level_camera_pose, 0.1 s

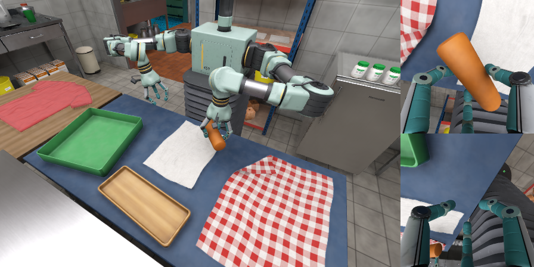R -202 534 799, 26 96 -6, 62 -12 78, 51, tips 0 -34 147, 29 17 147, -29 17 147. L 76 531 553, 0 100 0, -96 0 -27, 60, tips 0 45 147, 30 -18 146, -31 -16 146. Base. Camera 647, 1 70 72, 100 -1 0
R450634450526596494562488578051t500500500i500500500m500500500 L519633388500600500404500473060t500500500i500500500m500500500 B500500500

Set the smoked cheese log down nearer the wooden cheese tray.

R451632449517598497558492581051i501501501m500500501 L519633388499600500404500473045t500482496i489515495m506509497
